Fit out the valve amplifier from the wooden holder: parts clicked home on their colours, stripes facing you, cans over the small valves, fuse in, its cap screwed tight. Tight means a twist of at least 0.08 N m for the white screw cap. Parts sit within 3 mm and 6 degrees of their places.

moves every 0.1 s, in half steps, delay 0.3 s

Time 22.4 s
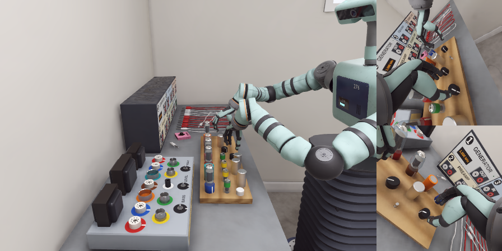C520 R540603514500600500400500506040t512513604i518566605m504566605e612575568 L544603470500600500542500409040t513487605i518435605m504434605e588579387

R503542498 L504542491499500498500
R503548498 L503548494
R503540501 L503542496
R503524501 L502522499
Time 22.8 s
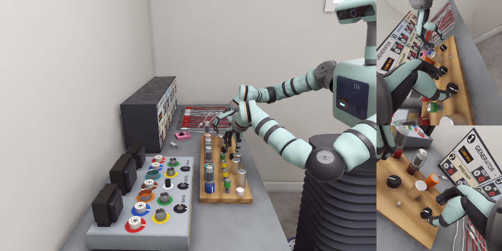C520 R540606513500600500400500507040t512513604i518566605m504566605e612576567 L544607469500600500542500409040t513487605i518435605m504434605e589580387

L502504499
hold
Rt501503500i500497500m500498500 Lt500496500i500503500m500502500
Rt501505500i500495500m500496500 Lt500494500i500505500m500504500
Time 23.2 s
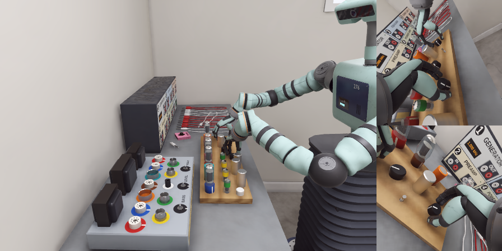C520 R541614514500600500400500507040t512513604i518566605m504566605e615580566 L544614468500600500542499409040t513487605i518435605m504434605e592585387

Rm500496500 Lt500494500m500504500
Rt500504500i500495500m500496500 Lt500495500i500505500m500504500
Rt500504500i500496500m500496500 Lt500496500i500505500m500504500
Ri500496500m500496500 Lt500496500m500504500
Rt500503500i500496500m500496500 Lt500496500i500505500m500504500
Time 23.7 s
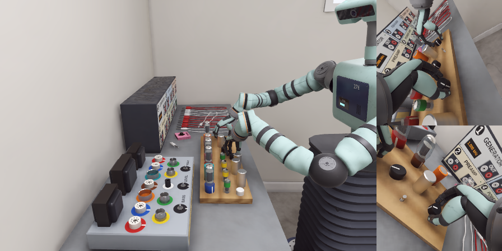C520 R541614514500600500400500507033t513516604i518561605m504563605e615580566 L544614468500600500542499409032t513482605i518439605m504437605e592585387

Rt500503500i500495500m500496500 Lt500501500i500499500m500504501
Rt500498500i500501500m500496500 Li500499500m500504501
Ri500501500m500496500 Lm500505500
Rm500496500 Lt500494499i500504499m500500499
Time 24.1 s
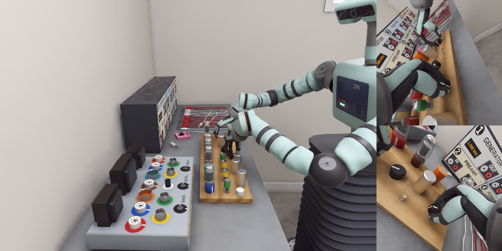C520 R541614514500600500400500507025t513519604i518557605m504558605e615580566 L544614468500600500542499409025t513479605i518442606m504442605e592585387

Rt500504500i500497500m500501500 Lt500490498i500506499
Rt500506499i500496499m500501499 Lm500499499
Lt500493498m500502499
R502494499i500497499m500498499 L502494499t501495499
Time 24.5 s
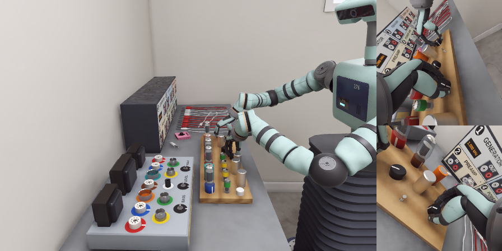C520 R541614514500600500400500507026t513517604i518557605m504554605e615580566 L544614468500600500542499409025t513481605i518442605m504445606e592585387

R502476499498500501500m500498500 L502476499
R503454496498498501500 L503454496
R508442486500488500500 L504436486503494501500
R513438474500478500500 L505426472502486499500
